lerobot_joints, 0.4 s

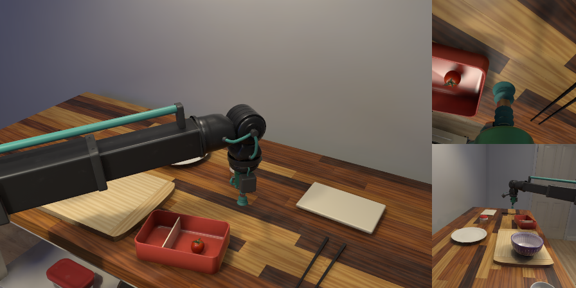R joints 82 94 146 167 0 -94 -82, 155 -784 105, 0 0 -100, 0 -100 0, 40. Torso joints 642. Camera -568 -551 676, 85 -20 -49, -24 -97 -1
{"j1.pos": 82.4, "j2.pos": 94.0, "j3.pos": 145.9, "j4.pos": 166.9, "j5.pos": 0.0, "j6.pos": -94.2, "j7.pos": -82.4, "grip.pos": 100, "t1.pos": 642.4}

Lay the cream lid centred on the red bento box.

{"j1.pos": 82.2, "j2.pos": 93.5, "j3.pos": 199.2, "j4.pos": 219.6, "j5.pos": 0.0, "j6.pos": -93.5, "j7.pos": -82.2, "grip.pos": 100, "t1.pos": 642.4}
